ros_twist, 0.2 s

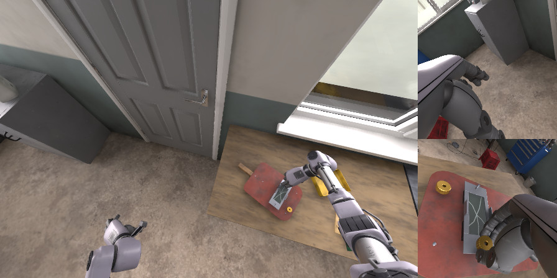R 281 -487 58, 1 0 -100, -13 99 0, 17, tips 15 30 123, 22 63 125, 5 62 125, -12 43 56, -28 40 50. L 294 325 179, 13 2 -99, -61 -79 -9, 96, tips 15 12 123, 26 -105 124, 5 -106 125, -16 -106 122, -40 -102 103. Base. Head -15 63. Camera 221 -16 953, 44 -12 -89, -26 -97 0

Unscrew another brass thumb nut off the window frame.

right_twist: {linear: {x: 0.000, y: -0.001, z: 0.006}, angular: {x: -0.01, y: -0.01, z: 2.07}}
right_gripper: {position: 0.002}
right_thumb: {thumb_x: 0.000, thumb_y: 0.000, thumb_z: 0.000}
right_index: {index_x: 0.000, index_y: 0.000, index_z: 0.000}
right_middle: {middle_x: 0.000, middle_y: 0.000, middle_z: 0.000}
right_ring: {ring_x: 0.000, ring_y: 0.000, ring_z: 0.000}
right_little: {little_x: 0.000, little_y: 0.000, little_z: 0.000}
left_twist: {linear: {x: 0.000, y: 0.000, z: 0.000}, angular: {x: 0.00, y: 0.00, z: 0.00}}
left_gripper: {position: 0.096}
left_thumb: {thumb_x: 0.000, thumb_y: 0.000, thumb_z: 0.000}
left_index: {index_x: 0.000, index_y: 0.000, index_z: 0.000}
left_middle: {middle_x: 0.000, middle_y: 0.000, middle_z: 0.000}
left_ring: {ring_x: 0.000, ring_y: 0.000, ring_z: 0.000}
left_little: {little_x: 0.000, little_y: 0.000, little_z: 0.000}
cmd_vel: {linear: {x: 0.000, y: 0.000}, angular: {z: 0.00}}
head: {pan: 0.00, tilt: 0.00}
